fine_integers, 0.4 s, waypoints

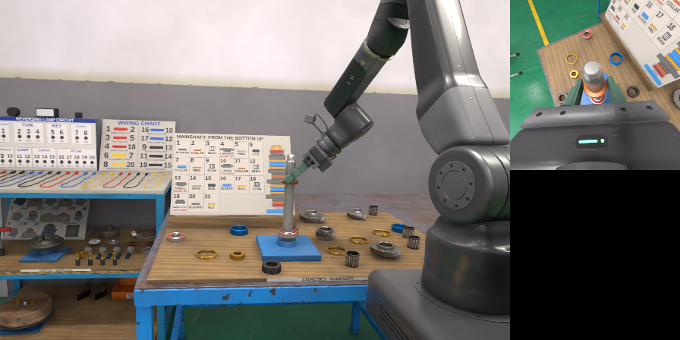R 532 207 226, 27 67 -70, 93 -37 0, 45. Base. Camera -460 409 403, 98 -10 -16, -10 -99 3
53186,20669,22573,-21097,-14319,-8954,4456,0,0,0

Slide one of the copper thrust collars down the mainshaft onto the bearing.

53289,20649,12987,-21108,-14309,-8956,3424,2,-1,0
